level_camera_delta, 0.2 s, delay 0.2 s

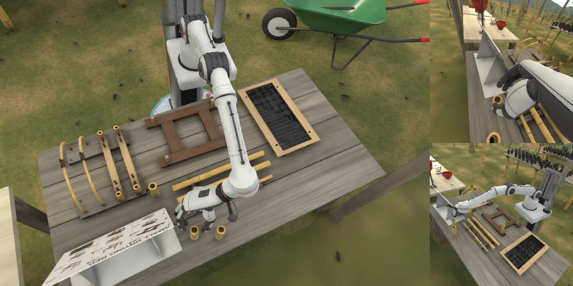R -15 1035 225, -9 91 -41, -98 0 21, 49, tips 22 31 177, 33 102 178, 9 101 178, -14 57 94, -30 55 84. Base. Camera 1189, 5 87 49, 100 -6 0

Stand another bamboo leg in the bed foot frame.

R501533499500500500498t500502500i500498500m500499500r500500500l501500500 B500500500
